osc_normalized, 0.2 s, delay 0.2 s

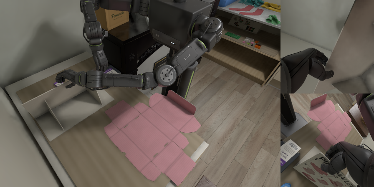R 481 -144 263, 9 -50 -86, 0 87 -50, 19, tips 13 24 103, 18 55 105, 4 57 105, -10 58 102, -23 59 92. L 675 -145 263, 50 -43 -75, 0 86 -50, 22, tips 13 -23 104, 18 -58 105, 4 -58 105, -10 -57 102, -24 -59 92. Base. Camera 830 510 824, -48 -48 -73, -72 70 2

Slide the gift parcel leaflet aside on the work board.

[0.000, 0.002, 0.000, 0.000, 0.000, 0.000, 0.60, 0.004, 0.033, -0.001, 0.000, -0.031, 0.005, 0.000, -0.029, 0.005, 0.000, -0.031, 0.000, 0.000, -0.034, 0.000, 0.000, 0.000, 0.000, 0.000, 0.000, 0.000, 0.94, 0.010, -0.103, -0.036, 0.000, 0.055, -0.015, 0.000, 0.034, -0.014, 0.000, 0.030, 0.000, 0.000, 0.030, 0.000, 0.000, 0.000, 0.000]
